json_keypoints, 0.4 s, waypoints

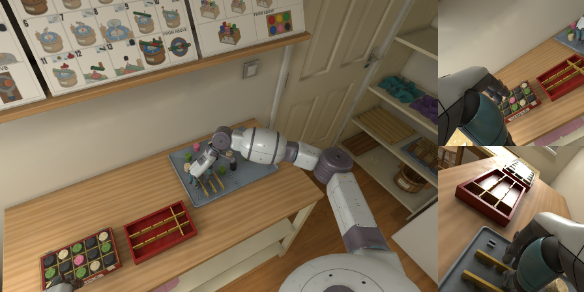R 797 -23 41, 0 0 -100, -1 100 0, 10, tips 22 43 153, 33 73 154, 9 73 155. L 425 450 331, 0 -1 -100, -100 -1 0, 119, tips 21 14 152, 30 -130 154, 6 -130 154. Base. Camera 199 222 1024, 58 -32 -75, -47 -88 1
{"right": {"points": [797.2, -23.0, 160.8, 797.0, -38.0, 40.8, 796.8, -8.2, 40.8], "thumb": [21.9, 42.7, 152.9], "index": [33.3, 73.0, 154.4], "middle": [9.0, 72.7, 154.7]}, "left": {"points": [425.2, 451.9, 451.0, 356.0, 449.6, 330.9, 495.0, 450.7, 331.2], "thumb": [21.5, 13.7, 151.9], "index": [29.9, -129.6, 153.6], "middle": [5.8, -130.1, 154.5]}, "base": [0.0, 0.0, 0.000]}

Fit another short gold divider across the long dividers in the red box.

{"right": {"points": [796.3, -21.4, 156.3, 797.0, -32.8, 36.4, 796.9, -12.6, 36.2], "thumb": [21.4, 48.1, 153.0], "index": [33.4, 65.5, 154.6], "middle": [9.1, 63.9, 154.8]}, "left": {"points": [425.2, 450.0, 450.7, 355.6, 450.0, 330.8, 494.6, 450.1, 330.7]}, "base": [0.1, 0.0, 0.000]}
